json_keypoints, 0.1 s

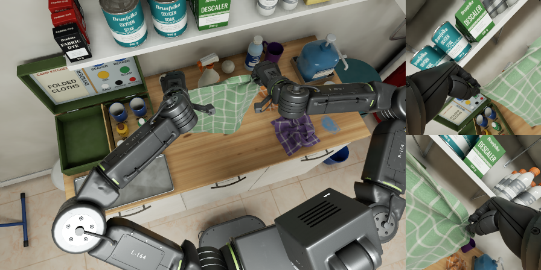R 552 -97 1341, 41 0 -91, 91 2 41, 0, tips 12 31 105, 19 43 106, 1 44 107, -11 38 102, -23 40 92. L 554 143 1387, 31 -4 -95, -94 14 -31, 0, tips 13 -35 104, 18 -44 106, 3 -34 103, -10 -38 102, -23 -40 92. Base. Camera 141 207 2077, 35 -12 -93, -29 -96 1
{"right": {"points": [503.4, -97.5, 1450.9, 543.3, -97.1, 1337.3, 561.6, -96.8, 1345.5], "thumb": [12.2, 30.9, 105.5], "index": [18.7, 42.6, 105.7], "middle": [1.2, 43.8, 107.0], "ring": [-10.8, 37.9, 102.4], "little": [-23.5, 39.8, 92.1]}, "left": {"points": [517.0, 147.5, 1500.7, 544.5, 144.0, 1383.5, 563.3, 141.3, 1389.7], "thumb": [12.8, -35.3, 104.1], "index": [18.3, -44.2, 106.1], "middle": [3.3, -34.3, 103.3], "ring": [-10.4, -38.4, 102.4], "little": [-22.8, -40.3, 92.2]}, "base": [0.0, 0.0, 0.000]}

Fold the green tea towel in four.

{"right": {"points": [503.2, -90.8, 1432.5, 542.9, -93.8, 1318.9, 561.1, -95.0, 1327.0], "thumb": [16.5, 61.9, 90.6], "index": [15.2, 24.4, 96.9], "middle": [3.8, 33.6, 101.5], "ring": [-10.8, 37.8, 102.3], "little": [-23.3, 40.6, 92.1]}, "left": {"points": [517.0, 147.9, 1501.1, 544.3, 144.4, 1383.9, 563.5, 141.6, 1390.2], "thumb": [15.9, -60.0, 91.4], "index": [15.9, -26.6, 97.9], "middle": [3.8, -31.7, 101.2], "little": [-22.7, -40.2, 92.2]}, "base": [0.0, 0.2, 0.000]}
